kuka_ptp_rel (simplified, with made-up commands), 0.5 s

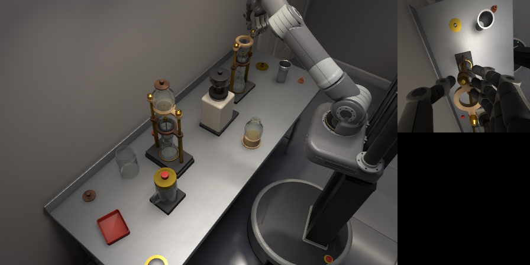R joints 9 55 -66 64 15 106 112, 571 -429 1158, 0 1 -100, -86 51 1, 35, tips 0 -31 176, 30 27 178, 0 28 178, -30 26 178. Torso joints 833. Base. Camera 238 1011 2064, 26 -59 -77, -91 -41 1

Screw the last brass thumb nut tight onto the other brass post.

PTP_REL {A1 5.76, A2 -6.69, A3 16.29, A4 -0.21, A5 -9.93, A6 -7.01, A7 -50.34}
GRIP(33.5)
SET_index({index_x 0.0, index_y 1.0, index_z 0.4})
SET_ring({ring_x 0.0, ring_y 1.1, ring_z 0.4})
